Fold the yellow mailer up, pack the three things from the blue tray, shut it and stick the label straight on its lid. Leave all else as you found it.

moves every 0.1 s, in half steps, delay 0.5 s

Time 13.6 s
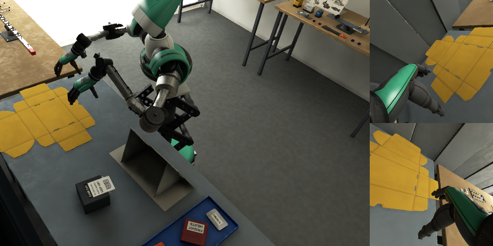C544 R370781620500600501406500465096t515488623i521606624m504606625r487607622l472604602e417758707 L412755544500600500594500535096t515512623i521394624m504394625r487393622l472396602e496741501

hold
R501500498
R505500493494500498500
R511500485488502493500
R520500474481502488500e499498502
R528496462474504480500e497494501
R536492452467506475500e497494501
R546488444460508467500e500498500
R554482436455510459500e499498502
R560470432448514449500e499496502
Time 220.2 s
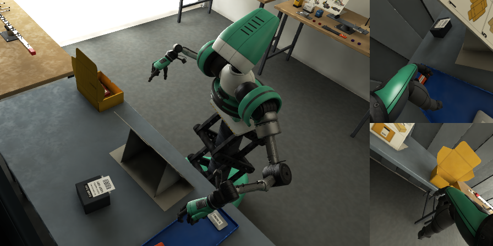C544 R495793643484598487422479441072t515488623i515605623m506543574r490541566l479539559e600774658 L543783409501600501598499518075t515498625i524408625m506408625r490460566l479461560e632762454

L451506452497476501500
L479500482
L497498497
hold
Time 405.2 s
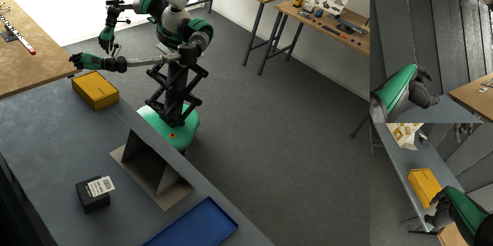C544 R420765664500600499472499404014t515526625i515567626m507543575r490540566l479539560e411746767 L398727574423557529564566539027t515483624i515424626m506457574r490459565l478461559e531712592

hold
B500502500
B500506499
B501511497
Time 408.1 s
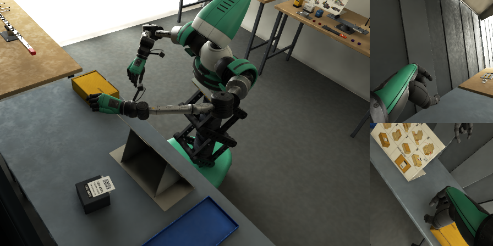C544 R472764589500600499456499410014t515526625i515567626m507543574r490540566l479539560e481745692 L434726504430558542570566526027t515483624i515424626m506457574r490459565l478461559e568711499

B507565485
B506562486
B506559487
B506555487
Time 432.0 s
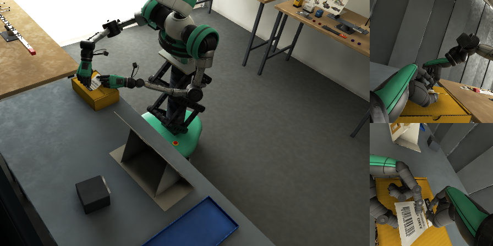C544 R400789608500600499497499400000t516537621i517556622m507544569r490540561l479539555e416757714 L415780619410527535544552573016t512476624i515435625m507457574r490460565l478460559e553796622

Rt494493502i498509502l500500502 L563482501t497496500
Rt493492502i498510502m499500502r500500502 L565478476t495495500
Rt493490502i498511502m499500502r500500502l500500502 L544484473t497495500
Rt492490501i498511502m500500502r500500502
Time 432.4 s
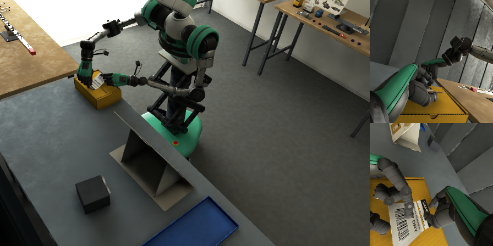C544 R400789609500600499497499400005t520532623i516560624m507543568r490541561l479540555e416757714 L422778625410526536544552573017t519478624i515435625m507457574r490460566l478460559e558797625

Rt492489501i498511502m500500502r500500502l500500502
Rt492489501i499511502m500500502r500500502
Rt493489501i498512502m500500502l501500501
L497502497
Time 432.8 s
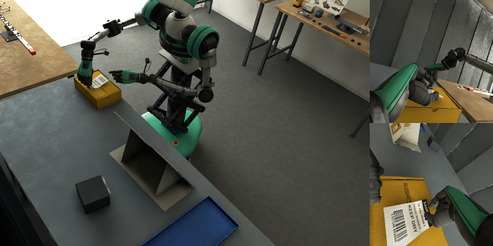C544 R400789609500600499497499400006t518531624i516563624m506543571r490541563l478540557e416757714 L434774624410527535544552573013t516474624i515435625m507457574r490460566l478460559e568795623

Rt495490502i498513502
L494506493
Ri498513502
Rt496491501
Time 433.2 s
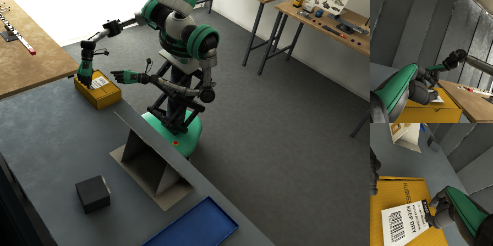C544 R400789609500600499497499400010t515528624i516564625m506543573r490541566l478540559e416757714 L434774623410526536544552573011t515472624i515435625m507457574r490460566l478460559e570794621

Rt497490501
hold
R495524502i499510501 L498502495
R499506502t498492501 L510498478e516488474
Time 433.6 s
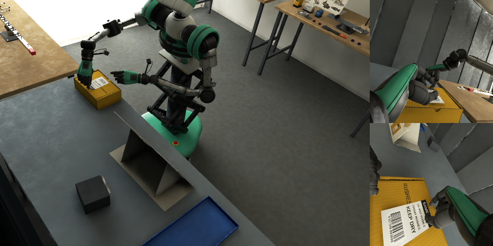C544 R400788609499600499497499400014t514527625i515568625m506543574r490541566l479540559e416757714 L434774623410526536544552573011t515472624i515435625m507457574r490460566l478460559e570794621

R505484504i499509501 L527492457e534478458
R519474512t500495500 L540486443e546472455
R535474526t503505499i500497499 L547484442
R541494535t503508499i500492499 L548482445
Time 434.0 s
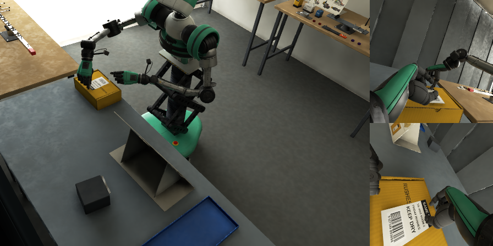C544 R400788609499600499497499400015t513526625i515568626m506543574r490541566l479540559e416757714 L434774623410526536544552573011t515472624i515435625m507457574r490460566l478460559e570794621

R535514535i501492499 L547484446
R521526522 L544486445
R508524508 L542488444
R500522500 L528490460
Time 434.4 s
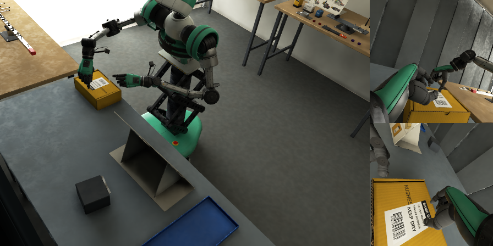C544 R403785610500600500497500400027t512518625i514577627m506543574r490541566l479540559e416756715 L440773614410527536545552573011t515472624i515435625m507457574r490460566l478460559e576791615

R500520500i500499500 L514496482
R501520503t501501500
hold
R499504502
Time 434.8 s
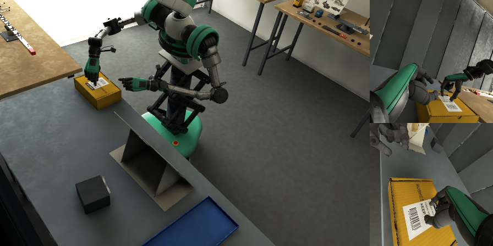C544 R409788616499600500497500400015t514526625i515569626m506543574r490541566l479540559e416757722 L450769603410527536545552573011t515472624i515435625m507457574r490460566l478460559e586784608

R503484503
R512476512i500499500
R525474524
R530494531
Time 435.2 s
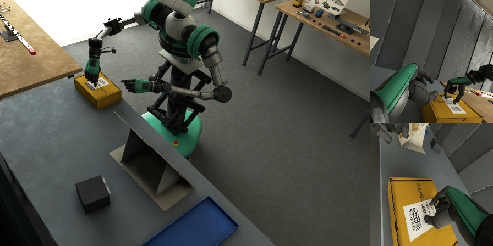C544 R409789616499600498497498400015t514526625i515567625m506543574r490541566l479540559e416758722 L453768599410526536544552573011t515472624i515435625m507457574r490460566l478460559e590780606

R527510527
R517522516
R507522505
R502522501
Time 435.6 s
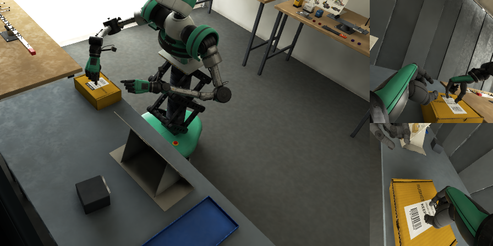C544 R410786617500600500497500400014t515526625i515568626m506543574r490541566l479540559e416757723 L452769599410527536544552573011t515472624i515435625m507457574r490460566l478460559e590781606

R502520501
R501518503
hold
hold
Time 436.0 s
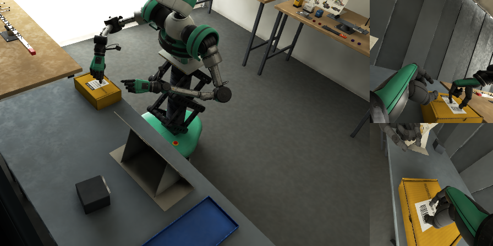C544 R415788622499600500497500400014t515526625i515567626m506543574r490541566l479540559e416758728 L452769599410527536544552573011t515472624i515435625m507457574r490460566l478460559e590781606

hold
Ri500501501
hold
L499500502
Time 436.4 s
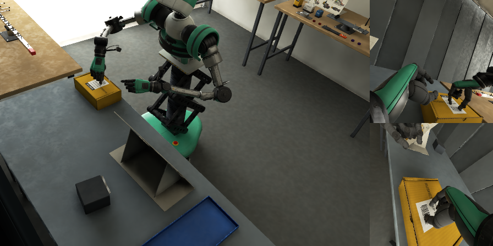C544 R415789622499600498497498400013t515527625i515567625m506543574r490541566l479540559e417758729 L453769599410526536544552573011t515472624i515435625m507457574r490460566l478460559e590781606

Ri500502500
Rt500500499
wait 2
R500484504t500494500i500508501 Lt500505500i500495500
R497452507t500487500i500516501 Lt500511500i500489500
R487432520t500484501i500519500e487468510 Lt500515500i500485500
R478440541502502501500i500511499e489464530 Lt500515500i500486500
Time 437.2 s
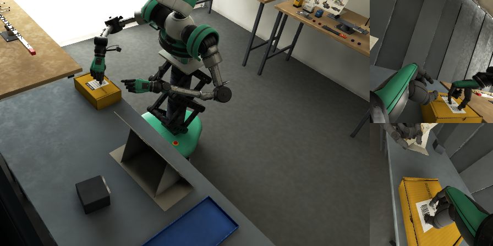C544 R415789622499600498497498400013t515526624i515567625m506543574r490541566l479540559e417759729 L453769599410526536544552573011t515472624i515435625m507457574r490460566l478460559e590781606

R470454559502504501500t500494500i500503499
R467468566500506500500i500499500
R463474569500506500500
R462474568501506498500
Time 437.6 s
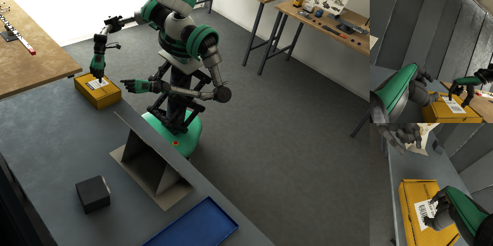C544 R414782623500600500497500400032t515515624i515582626m506543574r490541566l479540559e415755729 L452769599410527536544552573026t515481624i515425625m507457574r490460566l478460559e590781606

R463474569
R463474569503504499500
R463474571502506501500
R465476565
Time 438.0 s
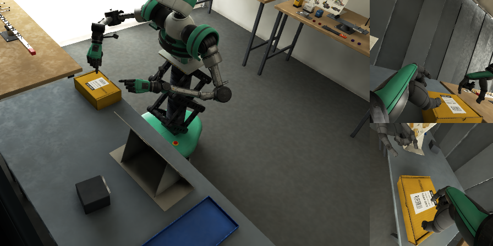C544 R409775635499600500494499400040t515509624i515585625m506543574r490541566l479540559e415751738 L453769599410526536544552573039t515491624i515416625m507457574r490460566l478460559e590781606

R478486541
R491494516
hold
hold
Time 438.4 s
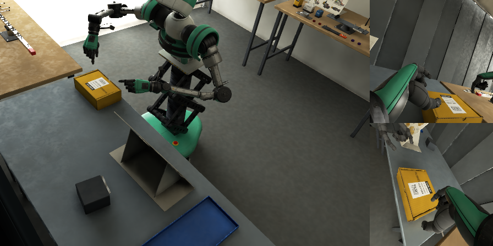C544 R401769649499600500490500400040t515509624i515585625m506543574r490541566l479540559e417744751 L452769599410526536544552573040t515491624i515416625m507457574r490460566l478460559e590781606

R500500500500502500500
hold
L502498501
L501498503
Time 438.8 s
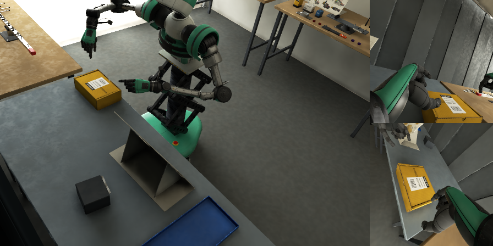C544 R397767656499600500489500401040t515509624i515585625m506543574r490541566l479540559e419738759 L453769599410527536544552573040t515491624i515416625m507457574r490460566l478460559e590781606

hold
hold
hold
hold
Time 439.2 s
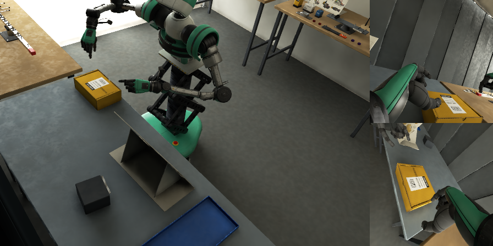C544 R397767656499600500488500401040t515509624i515585625m506543574r490541566l479540559e419738759 L452769599410527536544552573040t515491624i515416625m507457574r490460566l478460559e590781606

hold
hold
hold
hold
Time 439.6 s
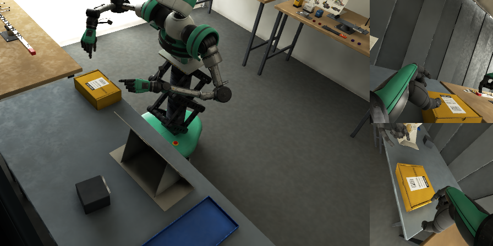C544 R397767656499600500488500401040t515509624i515585625m506543574r490541566l479540559e419738759 L453768600410527536544552573040t515491624i515416625m507457574r490460566l478460559e590781607

hold
hold
hold
hold
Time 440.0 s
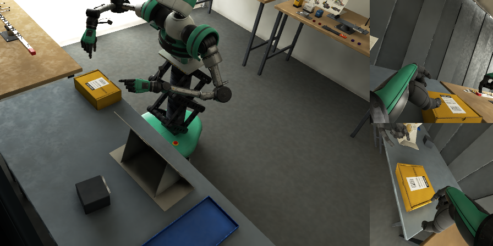C544 R397767656499600500488500401040t515509624i515585625m506543574r490541566l479540559e419738759 L453768600410527536544552573040t515491624i515416625m507457574r490460566l478460559e590781607

hold
hold
hold
hold
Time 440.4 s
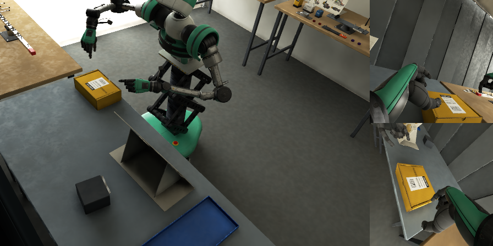C544 R397767656499600500488500401040t515509624i515585625m506543574r490541566l479540559e419738759 L453768600410527536544552573040t515491624i515416625m507457574r490460566l478460559e590781607

done
